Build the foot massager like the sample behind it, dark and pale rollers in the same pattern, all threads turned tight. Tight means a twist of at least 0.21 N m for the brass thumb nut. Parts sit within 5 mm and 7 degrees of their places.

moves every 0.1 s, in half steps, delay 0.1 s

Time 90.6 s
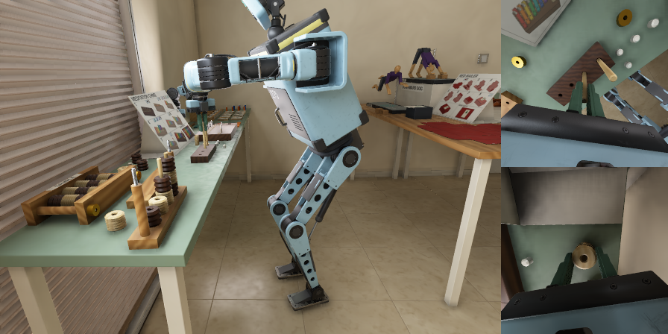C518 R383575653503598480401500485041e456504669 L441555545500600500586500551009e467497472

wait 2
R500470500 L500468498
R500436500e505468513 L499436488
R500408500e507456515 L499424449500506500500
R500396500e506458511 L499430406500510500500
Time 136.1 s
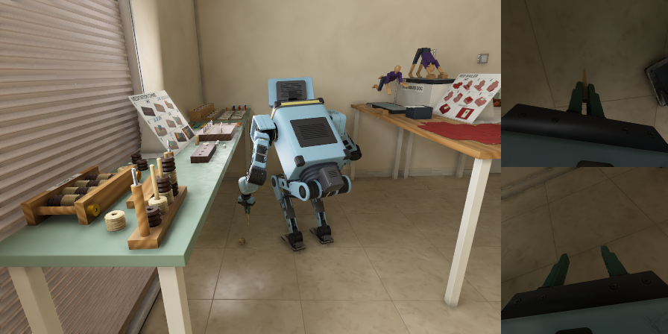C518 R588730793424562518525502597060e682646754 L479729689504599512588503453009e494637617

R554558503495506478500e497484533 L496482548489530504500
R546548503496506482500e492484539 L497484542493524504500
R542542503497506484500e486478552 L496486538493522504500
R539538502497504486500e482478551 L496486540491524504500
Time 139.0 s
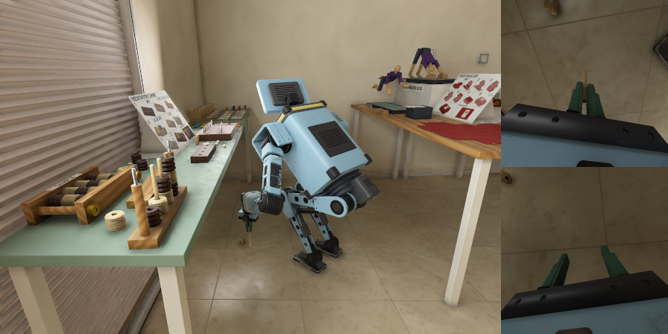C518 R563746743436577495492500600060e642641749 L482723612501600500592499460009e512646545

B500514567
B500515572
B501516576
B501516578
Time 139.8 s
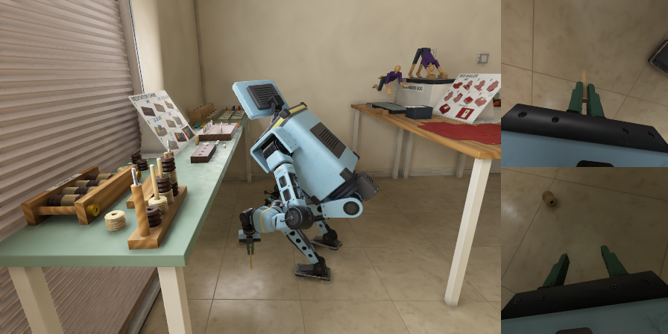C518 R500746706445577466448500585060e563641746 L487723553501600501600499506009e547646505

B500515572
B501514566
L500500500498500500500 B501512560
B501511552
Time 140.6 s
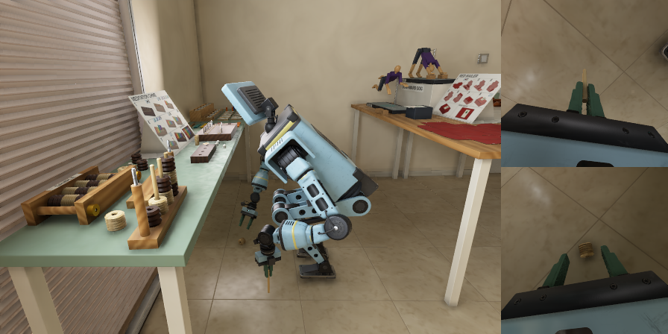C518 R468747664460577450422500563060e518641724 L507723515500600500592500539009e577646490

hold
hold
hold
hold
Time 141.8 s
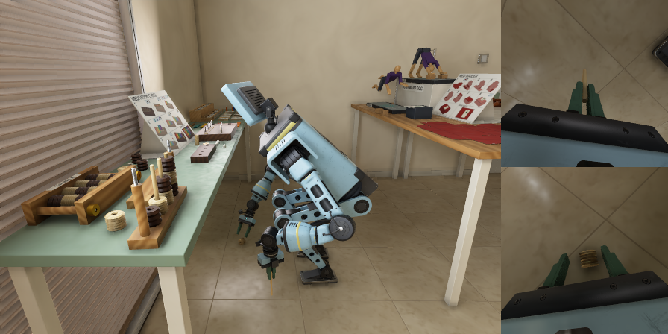C518 R465759660460576449421500562060e530656711 L508723513500600500592500540009e578646490

R498536500
R498534500
R500532498
R500532498
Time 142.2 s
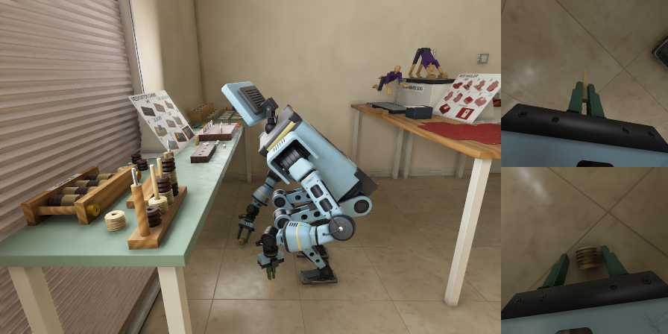C518 R465769659460576449421500562060e531664698 L508723513500600500592500540009e578646490

R500524500
R500510500
hold
hold
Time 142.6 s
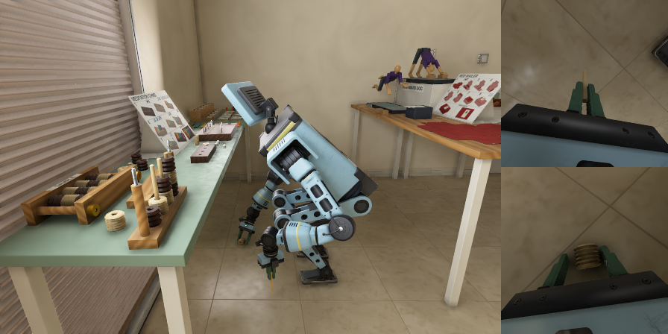C518 R465772659460576450422500562060e530666693 L508723513500600500592500540009e578646490

R500500500500500498469
hold
hold
hold
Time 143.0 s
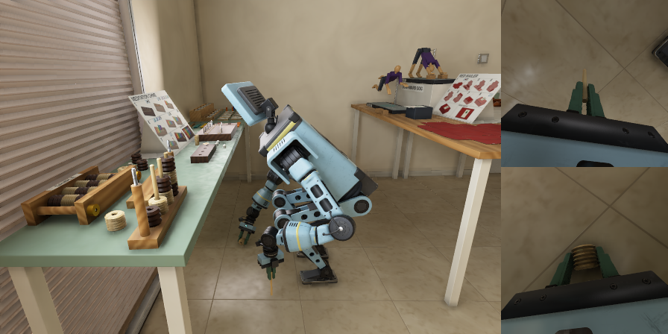C518 R465772659460577449422500562041e530666694 L508723513500600500592500540009e578646490

hold
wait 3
R498474502
R499446504500500502500e508464576
R503430505e499448592
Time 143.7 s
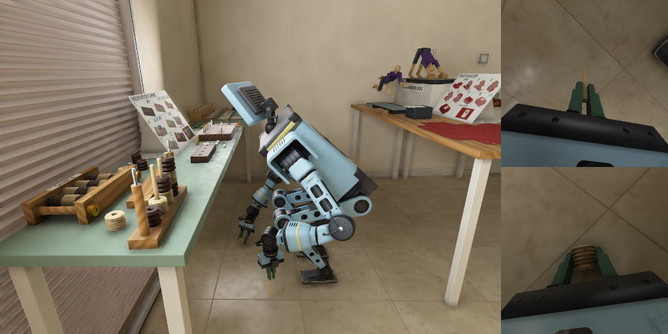C518 R464766660460577450422500562041e531662702 L508723513500600500592500540009e578646490

R509430506500500500500e490442586
R509448506502500498500e482454561
R507472505e483466536
R505484505502502498500e478476523
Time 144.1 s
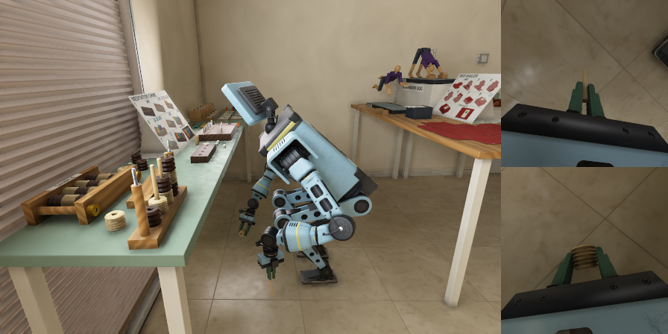C518 R467755661461577450421500562041e528652716 L508723513500600500592500540009e578646490

R506486507503502497500e478474521
R507482503502502498500e484478520
R508482500499502496500
R506484501501502496500
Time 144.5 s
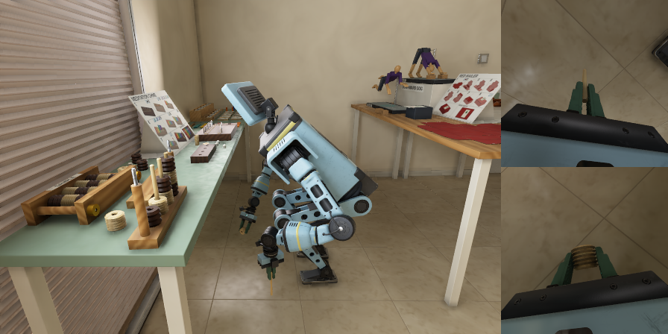C518 R468752662461579452422500563041e525648719 L508723513500600500592500540009e578646490

R507486505
R508484507502502498500
R510480508503504495500
R527462519510508488500
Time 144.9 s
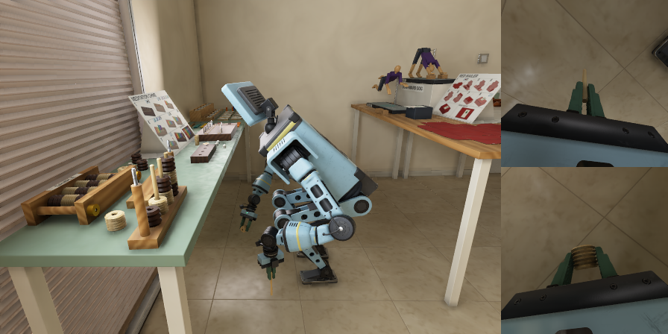C518 R470748663463581454423502564041e532647721 L508723513500600500592500540009e578646490

R542444532517512482500
R552434542521514481500
R559430547520514479500
R563428548520514477500
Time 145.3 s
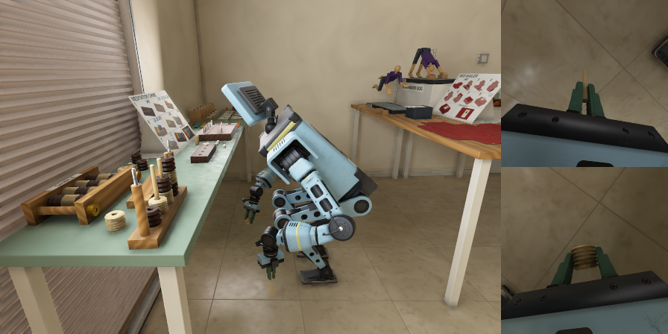C518 R479736670470590467429503571041e543643727 L508723513500600500592500540009e578646490

R565428547520516477500
R566426549520516477500
R568426549521514475500
R565430547519514475500
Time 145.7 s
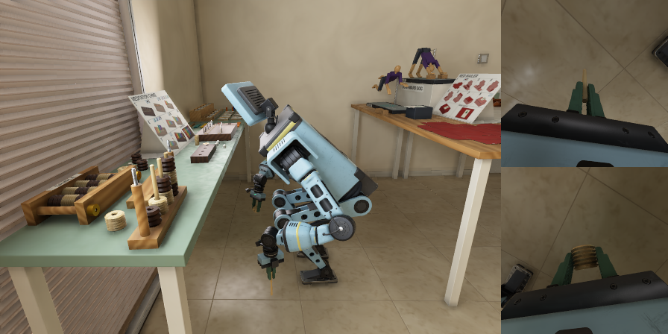C518 R493720681483597484438502579041e548627736 L508723513500600500592500540009e578646490

R562432544518514478500
R553444536516512480500
R538458527513508485500
R524476515507504492500
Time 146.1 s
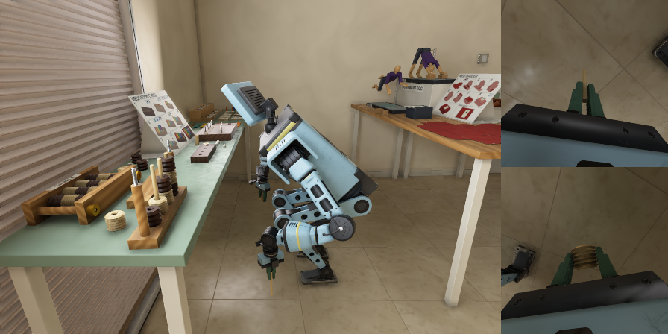C518 R506707690498600498446500584041e546611743 L508723513500600500592500540009e578646490

R509492506502502498500
hold
hold
hold
R500500500
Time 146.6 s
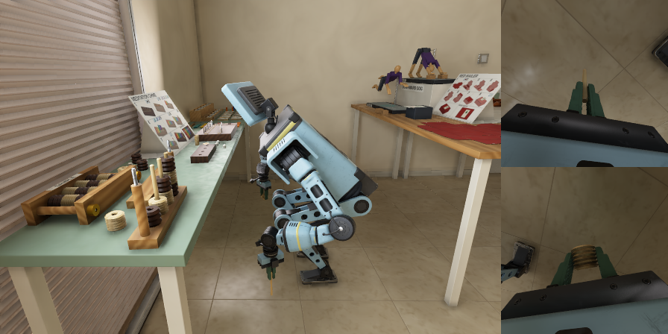C518 R508705691500600500447500585041e545606744 L508723513500600500592500540009e578646490

R500496500 L500496500
R500490500e502494500 L500490500e495486485
R500484500e504488499 L502484500e491476477
R500476500e504482499 L500478500e492472479
R500470500e504474501 L500470500e492470483
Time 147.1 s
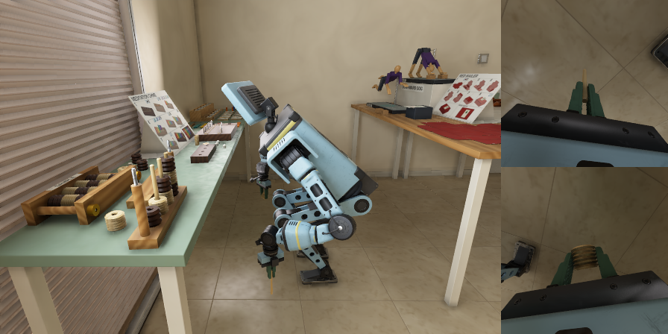C518 R508703691500600500447500585041e545605744 L509721513500600500592500540009e577643487

R500464500e504468501 L498462500e494464483
R500456500e506462501 L500456500e494460483
R500450500e506458501 L498450500e494456481
R500444500e506452501 L498444500e494454481
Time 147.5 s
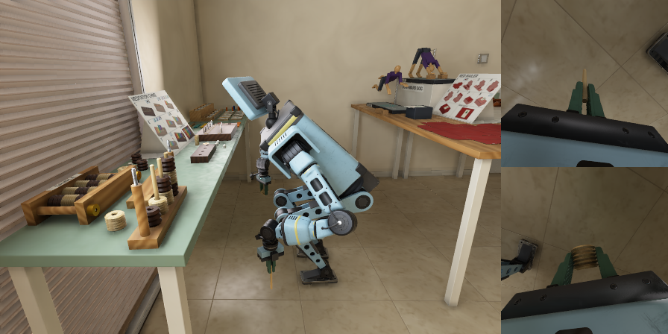C518 R508693691500600500447500585041e546595744 L509712513500600500592500540009e575633482

R498450500e510460500 L498450498e495456487
R498456500e512466498 L500456500e498458490
R498460500e514470497 L500458500500500502500e498458492
R500458500e514468497 L500460500e498458492
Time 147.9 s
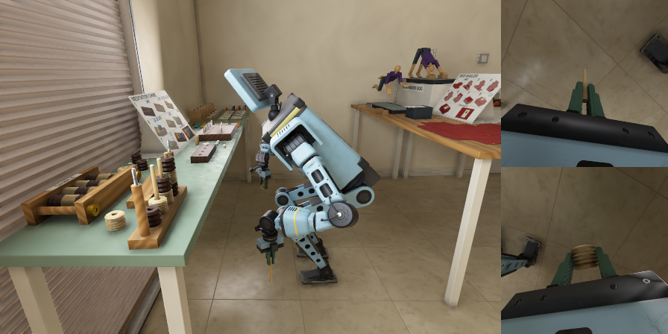C518 R508683691500600500447500585041e548588744 L508702513500600500592500540009e575626480

R502462500e516470497 L500462500e497462495
R500460500e514470497 L498460500e495462495
R498460500e513470495 L500460500e497460495
R498462500e513472495 L500462500e497460497
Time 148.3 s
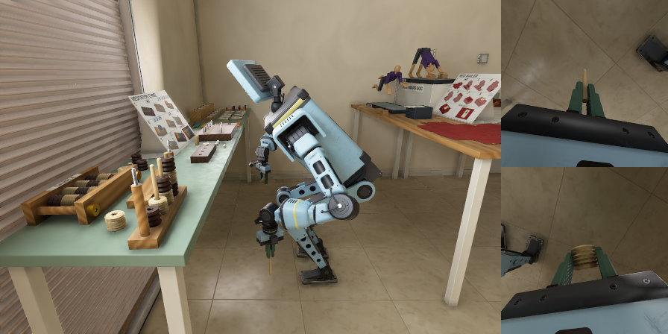C518 R508674691500600500447500585040e551582743 L508693513499600500592501540009e574617479

R500460500e513470495 L498460500e497460497
R500458500e513468495 L498458500e497460497
R500460500e513470495 L500460500e497458497
R500460500500500502500e513468495 L500458500e497458497
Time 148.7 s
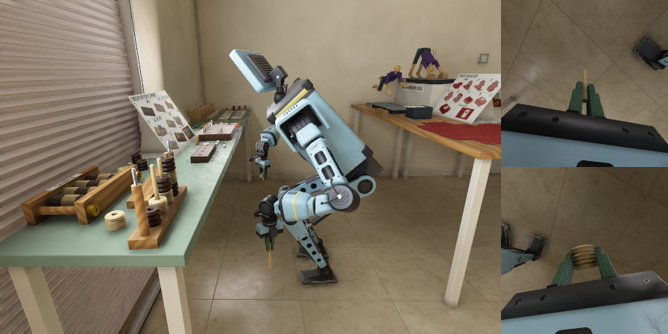C518 R507664691500600500447500585040e555573742 L508683513499600500592501540009e573606478

R500458500e511468496 L500458500e497458497
R500460500e509470496 L500462500e497460497
R500462500e507470496 L500462500e497460497
R500462500e507470496 L500460498e497460497
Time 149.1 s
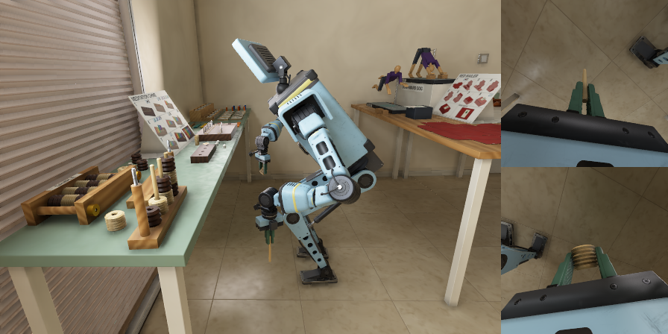C518 R507656691499600500447499585040e557566741 L508674513499600500592501540009e573597477

R500462500e507470496 L500462498e497460497
R500462500e507470496 L500462500e497460497
R500462498e507470496 L500462502e497460497
R500462500e505470497 L500462500e497462497
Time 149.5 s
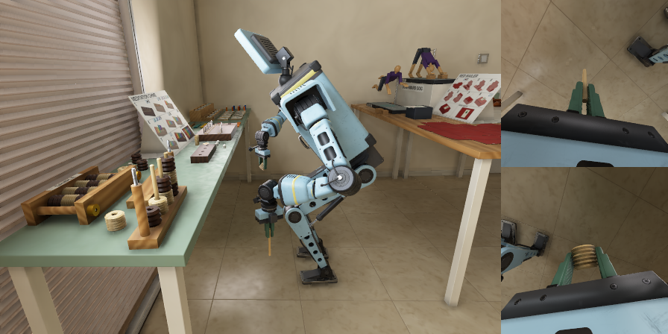C518 R507647691499600500447499585040e559560740 L508666513499600500592501540009e572588476

R500462500e503468497 L500462500e497462497
R500464500500500498500e503468497 L500464500e495462497
R500460500e505468497 L500462500e495460495
R500462500e505468497 L500462500e495460495
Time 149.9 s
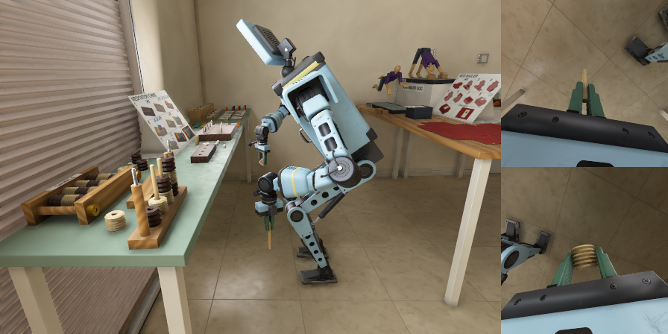C518 R507639691499600500447500585040e560553740 L508658513499600500592501540009e572580475

R500460500e504466499 L500460500e497460497
R500460500e504464499 L500460500e497460497
R500458500e504464499 L500458500e495458495
R500458500e504464499 L500458500e495458495
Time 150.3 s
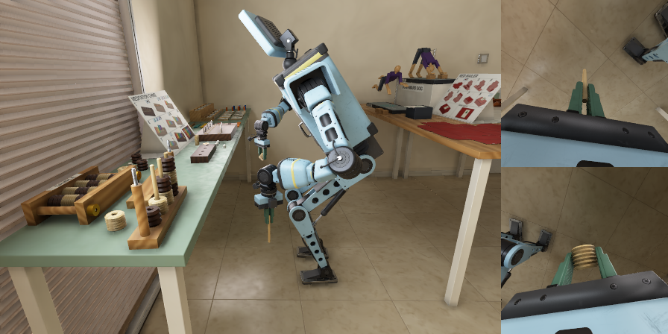C518 R507631691499600500447500585040e560547740 L508650513499600500592501540009e571573475

R500458500e504464499 L500458500e495458495
R500460500e504464499 L500460500e495458495
R500460500e504464499 L500460500e494458493
R500462500e504466499 L500462500e495458495
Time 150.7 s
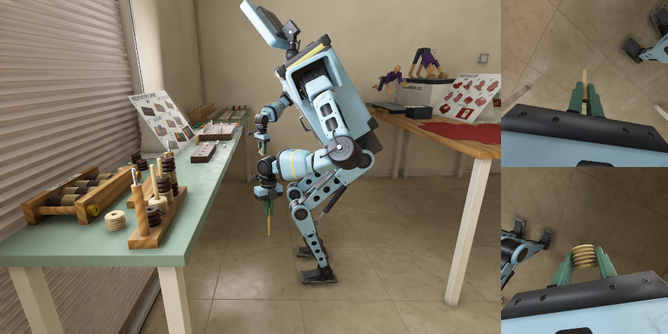C518 R507622691499600500447500585040e561539739 L508641513499600500592501540009e570564473

R500460500e504464499 L500460500e494456493
R500460500e504464499 L502460500e492456493
R502464500e503468497 L502462500500500498500e493458495
R502470500e505472495 L500470500e494462499
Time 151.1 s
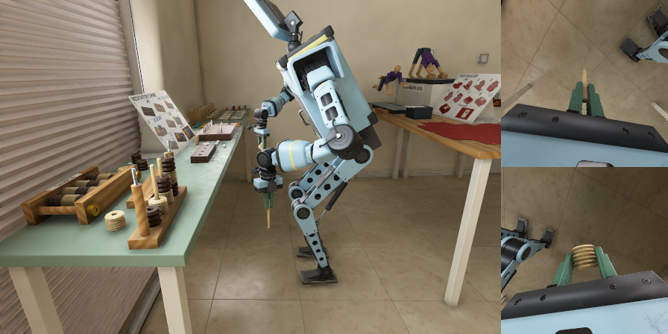C518 R507612691499600500447500585040e562529739 L508631513499600500592500540009e569552472

R502478500e505478495 L500478500e496466499
R502486500e503486495 L502484500e495474497
R502492500 Le495484495
L502496500
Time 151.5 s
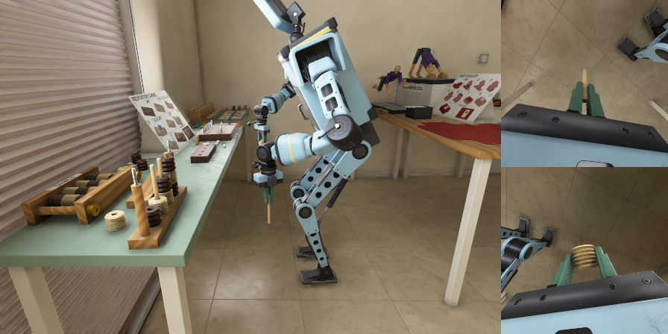C518 R508608691500600500447500585040e563526738 L508627513500600500592500540009e568547471

hold
hold
hold
hold
R492472490500508498500 L491474514500506500500
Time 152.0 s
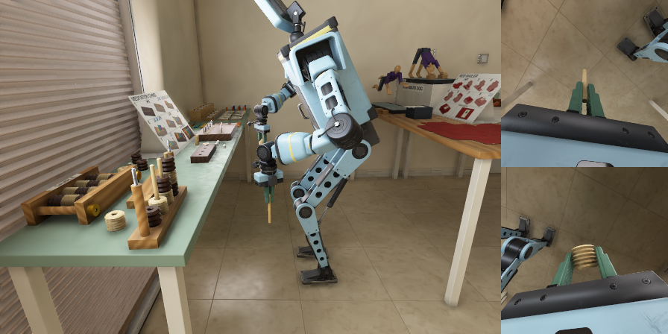C518 R508608691499600500447500585040e563526738 L509627513500600500592500540009e568546471

R481442477500516498500 L484446530500514500500
R473420469500520500500 L478426541500522500500
R469408462500522500500 L475414548500526500500
R469402460500524500500 L474408551500526500500
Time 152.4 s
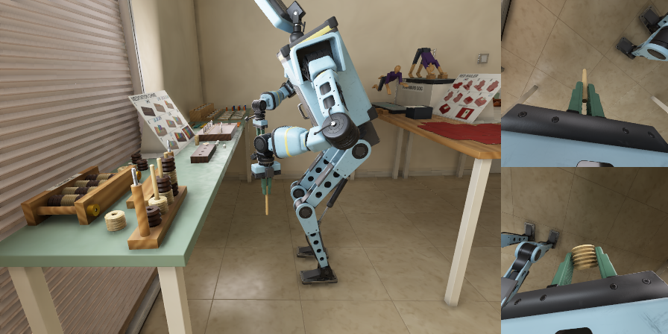C518 R504595686500600500457500590040e559527737 L505614520500600500596500529009e561546470

R469404460500524500500 L474406551502524498500
R471414461500524498500 L473406547502526498500
R476426462499526494500e438522476 L470404543500526500500e418496509
R482442465494532483500e431500484 L469404539500526500500e403472498
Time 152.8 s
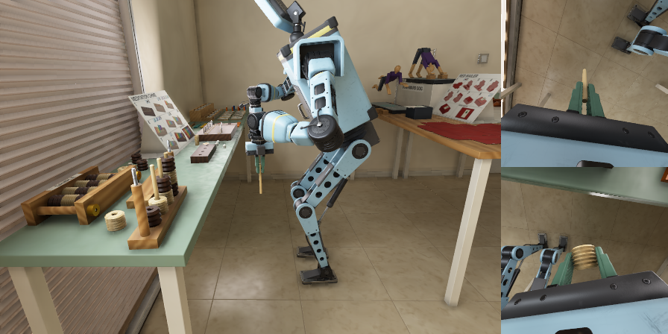C518 R498575678501600500475501597040e548533733 L499594530500600500600500509009e546547472

R487452466488540472500e435480491 L469402535500524500500e399456495
R489456468487544468500e442470496 L470402531502524500500e402448498
R491458465487546468500e451466498 L469400527502524500500e405440504
R490458463485546466500e457462499 L469400525500524498500e409434507
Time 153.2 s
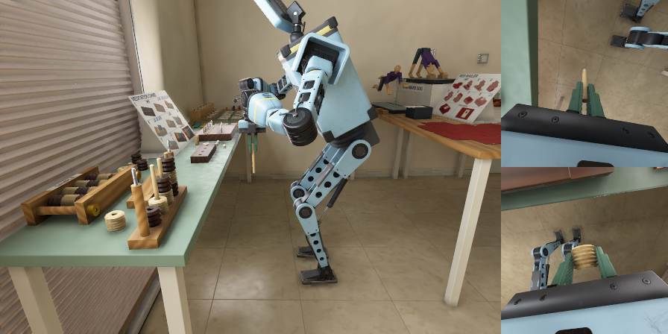C518 R495565670520597489505510599040e534527732 L492573538500600500600500490009e525536472

R488456464485546466500e465470497 L467398525500524500500e413426512
R486456462485546468500e472490492 L462400524500524500500e421420515
R487458460487546468500e479502486 L458402523502524500500e430414515
R486456462487544466500 L451404519502524500500e442408514
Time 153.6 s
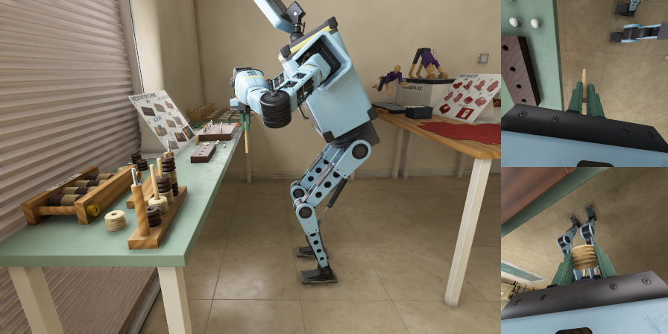C518 R493555662536588469542514590040e528524730 L485551543500600500596500472009e507519475

R486456462485544466500 L444408514500522500500e450408517
R483456461485546468500 L439414511500520500500e461410517
R484456463487546468500 L439420509500518502500e470412514
R484460464487540470500 L450436506500514502500e480430512
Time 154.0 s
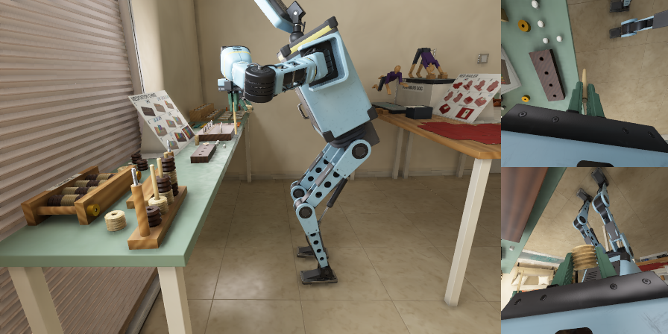C518 R490546655543575450569509572040e526524729 L474534546501600500591499459009e500504478

R486464470491534475500 L464454504500510502500e488452511
R492478483495520485500 L482476502500506502500e495476505
Le500492500
hold
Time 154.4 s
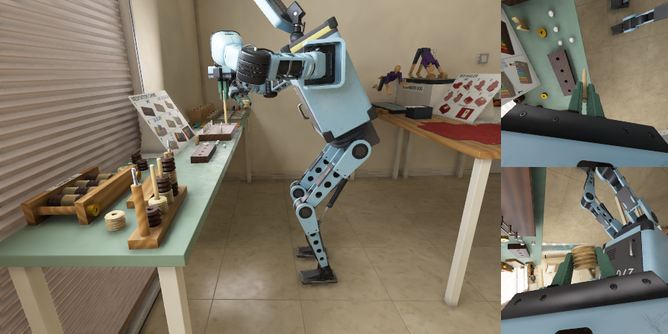C518 R488539649542563434585499553040e526525728 L466523547500600500587500451009e497493480

hold
hold
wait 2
B501502501
B502505503
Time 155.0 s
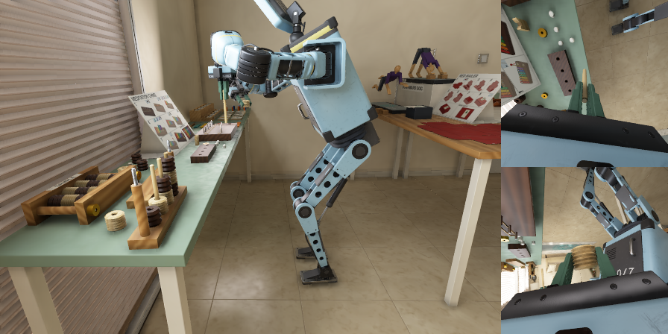C518 R488539649542563434585499553040e526525728 L466524547500600500587500451009e497493480

B504508505
B505511506
B506513507
R500500498 B508516509
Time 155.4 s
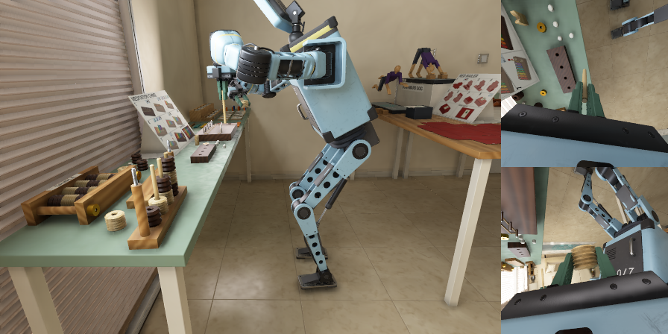C518 R485539645543563435584499554040e522525724 L465523542500600500588500452009e497493476

B509518511
B509521512
B510523513
L500500498 B512525514
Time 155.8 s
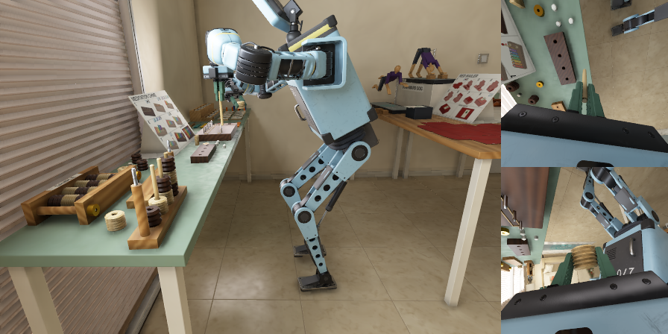C518 R480539634545563436582499557040e514525715 L463524531500600500589500455009e497493466

B513527516
B513529517
B514530518
B515532518
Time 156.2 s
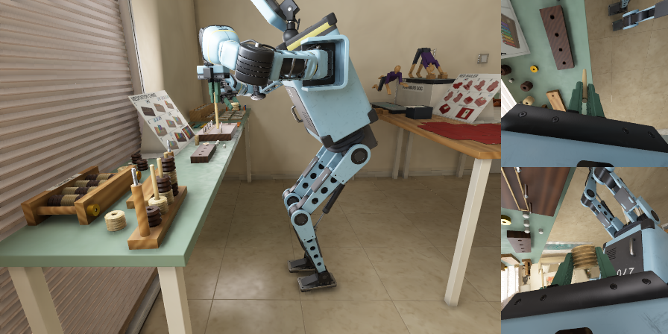C518 R472539615548563439579499561040e500525696 L460524511500600500592500460009e498493446

B516534519
B516536520
B516537521
B517537522
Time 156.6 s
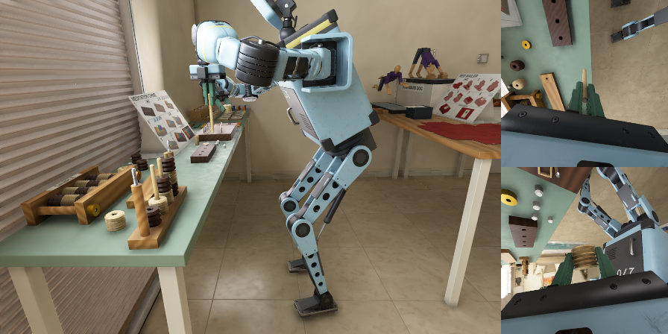C518 R464539597551563441576499565040e490525681 L458524493500600500594500465009e499493431

B518538522
B518539523
B518540523
B518541523
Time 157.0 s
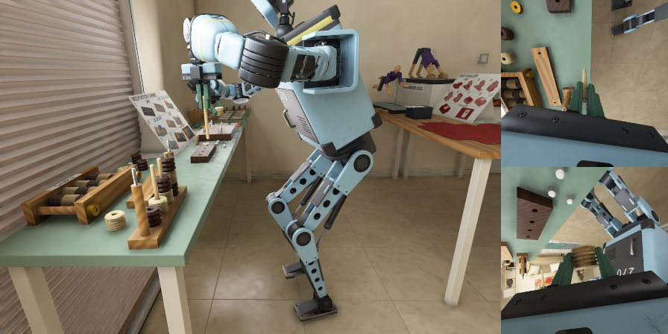C518 R456539569556563446571499571040e473525652 L457524465500600500596500472009e503493404

B518541523
B518540523
B518539523
B518539523
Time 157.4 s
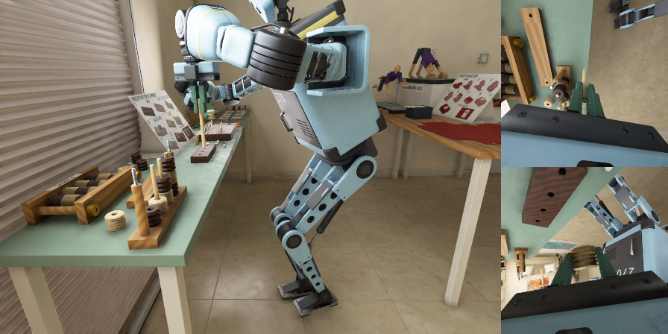C518 R450539543559563450565499576040e461525627 L459524439500600500598500479009e509493382

B518539522
B517539522
B517538522
B517536521
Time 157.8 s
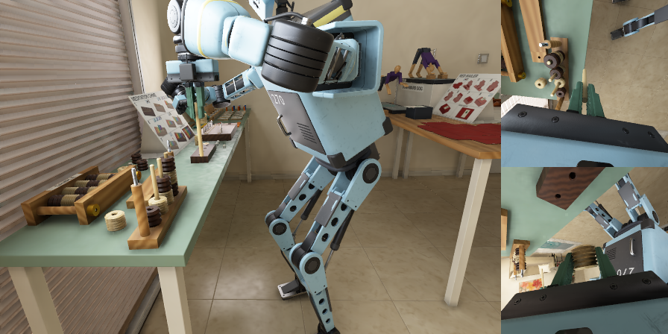C518 R446539518563563454560499580040e452525603 L462524414500600500599500486009e515493361

B516535520
R498500502498502500500 B515533519
B514532518
R500500500500500500500 B514530517
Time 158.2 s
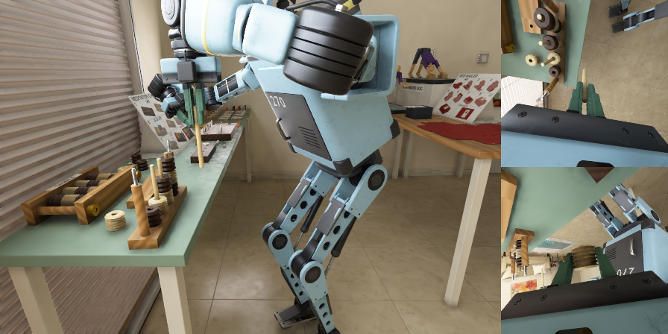C518 R443539495565563457556500583040e445525581 L466524393500600500600500492009e522493343

R500500500 B513528517
R500500500 B512526516
B511524514
B511522512
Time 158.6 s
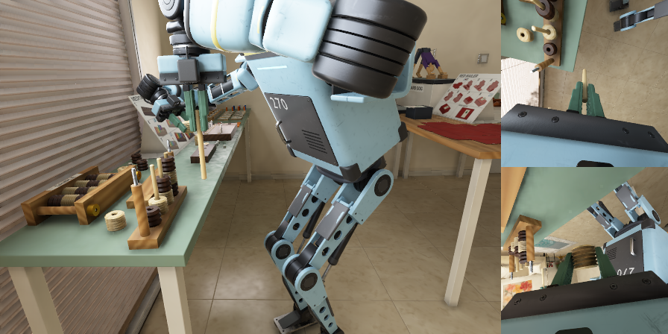C518 R442539478567563460552499586040e441525567 L469524377500600500600500496009e527493332

B509520511
B508518510
B507515509
B506512507
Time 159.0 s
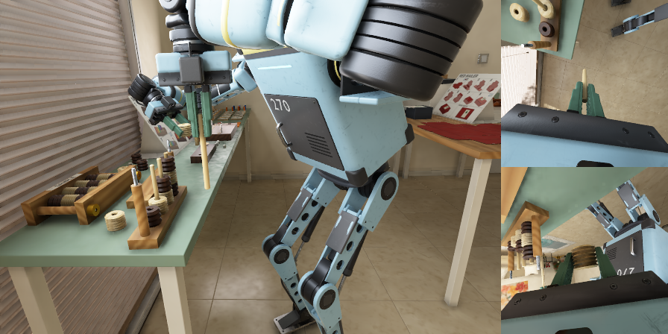C518 R443539464568563463548499587040e437525551 L473524364500600500600500500009e533493320

B505509505
B503507504
B502504503
hold
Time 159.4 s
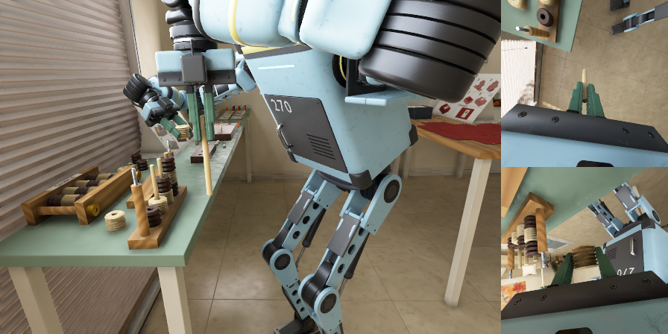C518 R443539458569563464547499588040e436525546 L475524358500600500600500502009e535493316

hold
hold
hold
hold
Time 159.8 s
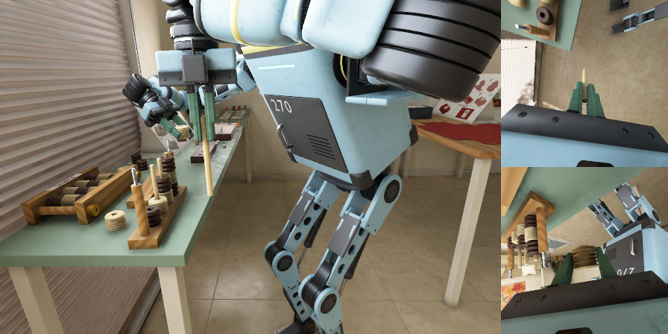C518 R443539458569563464547500588040e436525546 L475524359500600500600500502009e535493317

R501524506 L475502518e475484509
R503552514 L447504538e449464521
R505578522 L423506553e427462534
R507588523 L412508559e415480545
